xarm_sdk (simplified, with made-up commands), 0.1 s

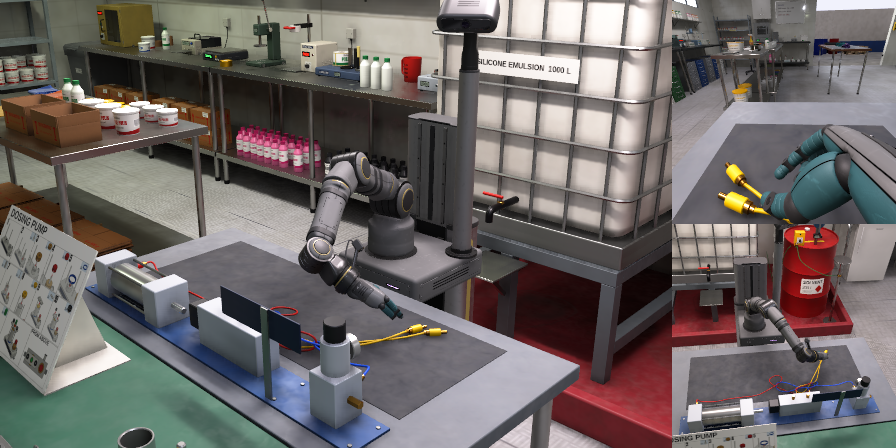R 429 343 947, -68 19 -71, 30 95 -3, 8, tips 13 24 104, 13 54 105, 6 36 61. Base. Camera 1543 1315 1696, -65 -68 -34, -72 70 -2
arm.set_servo_cartesian([428.9, 343.4, 947.3, -177.7, -45.0, 161.1])
arm.set_gripper_position(86)
arm.move_thumb(12.7, 24.4, 104.2)
arm.move_index(13.2, 54.1, 104.7)
arm.move_middle(5.6, 36.3, 61.4)
base.move(0.0, 0.0, 0.0)

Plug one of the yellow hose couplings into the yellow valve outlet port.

arm.set_servo_cartesian([393.3, 351.9, 925.4, -177.3, -45.1, 160.9])
arm.set_gripper_position(119)
arm.move_thumb(12.7, 23.0, 104.4)
arm.move_index(12.8, 55.7, 105.1)
arm.move_middle(4.6, 36.2, 62.3)
base.move(0.2, 0.0, 0.0)
